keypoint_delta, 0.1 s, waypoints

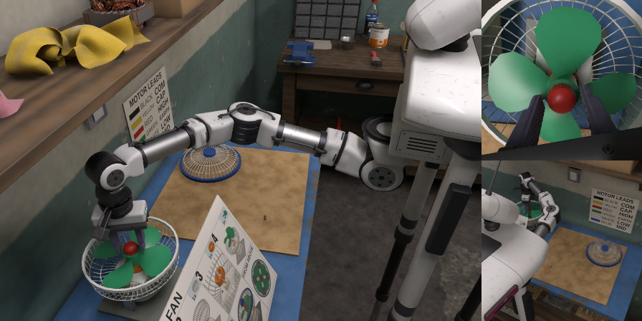R -282 673 585, 1 100 0, -100 0 -10, 44. Base. Camera 850, -2 59 80, 100 3 0

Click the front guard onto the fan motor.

R500500499 B500501500
